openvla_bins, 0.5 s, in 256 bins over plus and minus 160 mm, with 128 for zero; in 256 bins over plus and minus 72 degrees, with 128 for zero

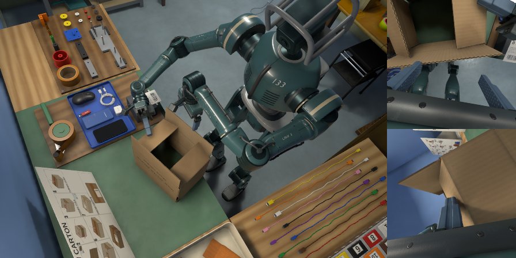R -181 15 1187, 29 89 -36, 9 34 93, 0. L -22 -53 1136, -11 48 87, -46 -80 38, 110. Base. Camera 1268, 11 -48 -87

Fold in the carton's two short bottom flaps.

128 128 128 128 128 128 0 106 150 140 129 124 118 255 128 128 128
